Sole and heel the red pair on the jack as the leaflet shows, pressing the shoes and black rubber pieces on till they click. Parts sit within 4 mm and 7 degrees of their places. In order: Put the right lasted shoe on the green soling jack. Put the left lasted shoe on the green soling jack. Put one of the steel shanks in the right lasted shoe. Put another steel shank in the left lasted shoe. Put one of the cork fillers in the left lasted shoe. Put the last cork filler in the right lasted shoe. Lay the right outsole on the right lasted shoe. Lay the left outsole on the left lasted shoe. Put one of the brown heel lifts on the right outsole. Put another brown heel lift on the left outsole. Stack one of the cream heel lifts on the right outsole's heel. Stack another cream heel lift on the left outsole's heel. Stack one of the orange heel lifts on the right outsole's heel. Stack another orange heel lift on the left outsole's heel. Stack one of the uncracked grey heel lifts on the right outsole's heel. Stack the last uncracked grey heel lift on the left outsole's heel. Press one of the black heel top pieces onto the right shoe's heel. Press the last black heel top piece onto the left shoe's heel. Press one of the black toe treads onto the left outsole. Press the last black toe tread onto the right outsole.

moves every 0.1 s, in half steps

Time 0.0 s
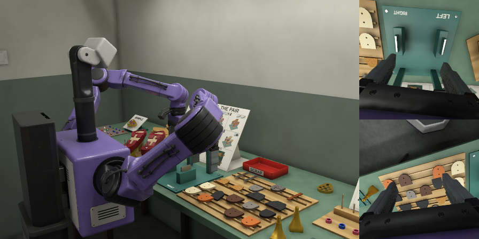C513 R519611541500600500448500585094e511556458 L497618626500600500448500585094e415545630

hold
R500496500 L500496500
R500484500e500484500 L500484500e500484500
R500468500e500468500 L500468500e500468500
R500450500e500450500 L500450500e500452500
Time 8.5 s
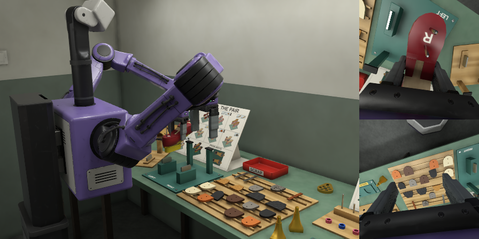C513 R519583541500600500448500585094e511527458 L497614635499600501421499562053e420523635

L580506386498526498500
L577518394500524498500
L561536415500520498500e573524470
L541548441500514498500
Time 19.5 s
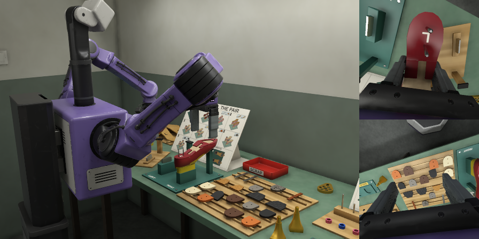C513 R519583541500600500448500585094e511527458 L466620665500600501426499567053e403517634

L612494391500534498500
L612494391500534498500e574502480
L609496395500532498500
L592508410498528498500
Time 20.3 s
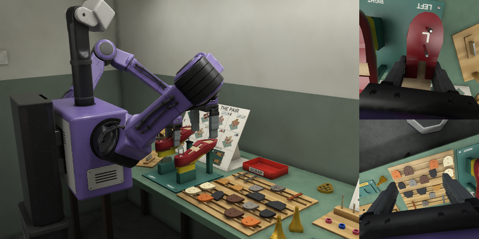C513 R519583541500600500448500585094e511527458 L490623642500600500445500584053e422519629

hold
hold
hold
L500504500502500500500
L500514502
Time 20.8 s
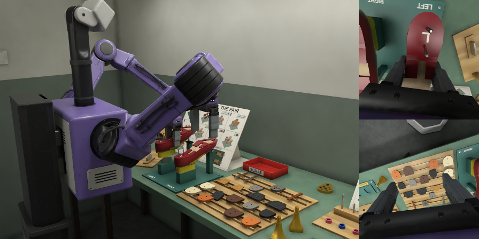C513 R519583541500600500448500585094e511527458 L490623642500600500445500584053e423519629

L500520502
L500520502
L500518500
L500518500
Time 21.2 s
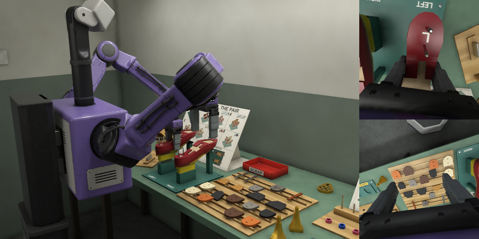C513 R519583541500600500448500585094e511527458 L490627642500600500445500584053e425520630

hold
hold
hold
hold
L500510498
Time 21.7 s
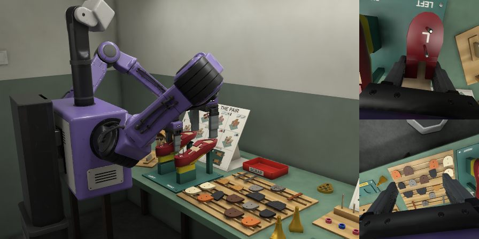C513 R519583541500600500448500585094e511527458 L490628642500600500445500584053e426521630

L500522498
L498534500
L500534500
L498530500
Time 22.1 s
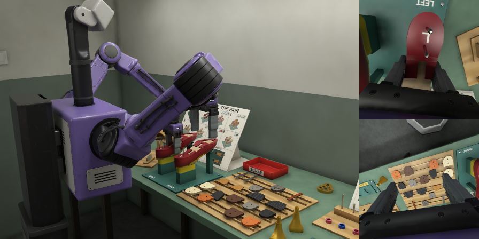C513 R519582541500600500448500585094e511527458 L490631642501600502445499584053e427522630

hold
L498518500498500504500
L498508500
L498498500
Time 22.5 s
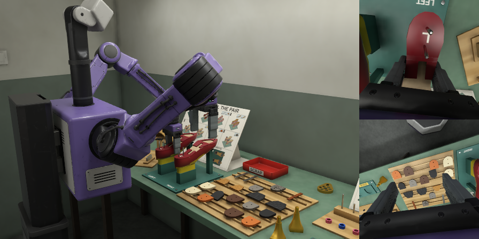C513 R519583541500600500448500585094e511527458 L490631642502600502445499584053e427521630

L498490500e496502506
L500488500
L500488500
hold
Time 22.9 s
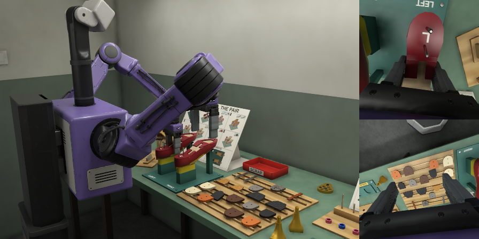C513 R519583541500600500448500585094e511527458 L490631642500600501445499584053e427522630

hold
L500492500500500500523
hold
hold
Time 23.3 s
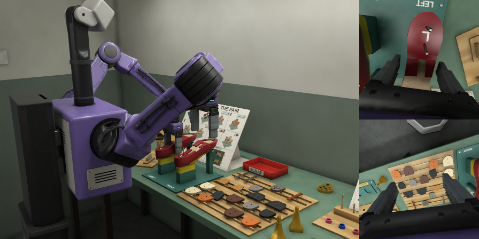C513 R519582541500600500448500585094e511527458 L490630642500600501445499584076e426521630

hold
L500498500
L500476500
L500448500
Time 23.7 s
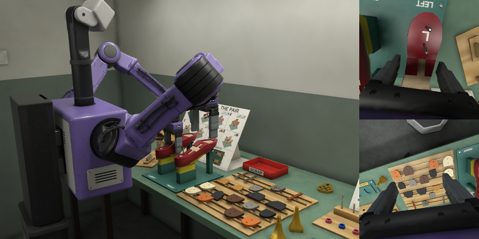C513 R519583541500600500448500585094e511527458 L490628642500600501445499584076e426521630

L498412498
L493388493
L471384481e426456476
L447394467
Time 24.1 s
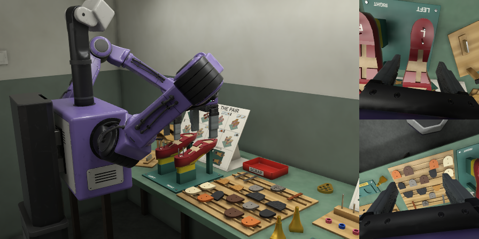C513 R519583541500600500448500585094e511527458 L488612641500600501445499584076e419515627

L431422458
L429448458
L448472469
hold
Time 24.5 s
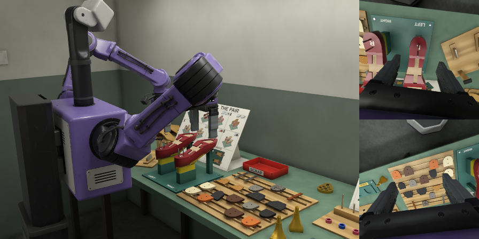C513 R519582541500600500448500585094e511527458 L478603635500600501445499584076e406510623

hold
hold
hold
hold
